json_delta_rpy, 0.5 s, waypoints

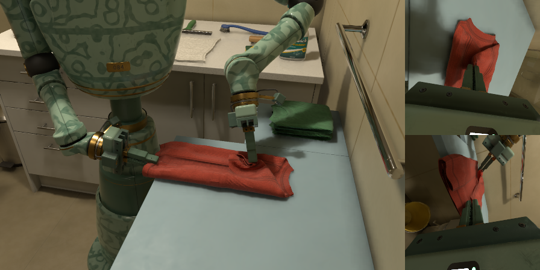R 339 60 17, 39 90 -17, 11 14 98, 3. L 389 295 33, 61 1 -79, 75 -32 58, 3. Base. Camera 1010 45 539, -81 17 -56, 20 98 0

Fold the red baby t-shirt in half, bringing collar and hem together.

{"right": {"grip": 0.14}, "left": {"position": {"x": 0.9, "y": 0.0, "z": 0.5}, "rotation": {"roll": 0.0, "pitch": 0.7, "yaw": 0.0}, "grip": 0.20}, "base": {"forward": 0.3, "left": 0.1, "turn_left": 0.0}}
